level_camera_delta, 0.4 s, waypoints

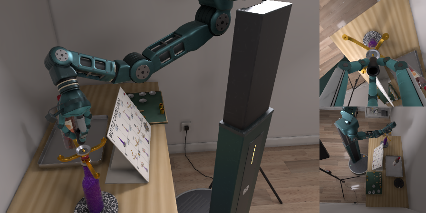R -267 519 683, 0 100 0, -57 0 82, 22, tips 0 -18 152, 17 10 152, -17 10 152. Base. Camera 901, -1 52 85, 100 2 0

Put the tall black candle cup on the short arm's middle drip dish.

R498526499501500499486t500510496i489493494m512493494 B500500500
